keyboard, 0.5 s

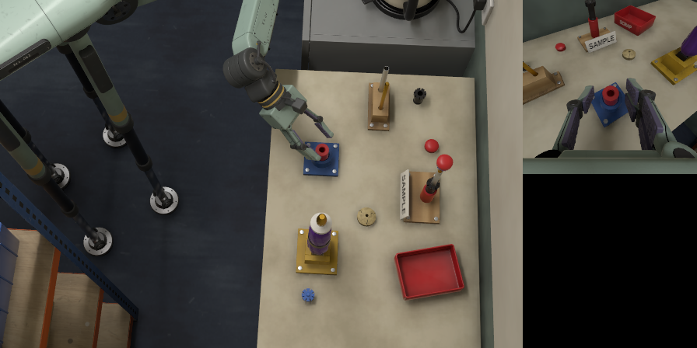R 72 1667 660, 63 64 -43, -57 0 -82, 52. Base. Camera 1753, -3 94 33, 100 3 0

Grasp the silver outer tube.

> d52 r40 w84 q6 x17
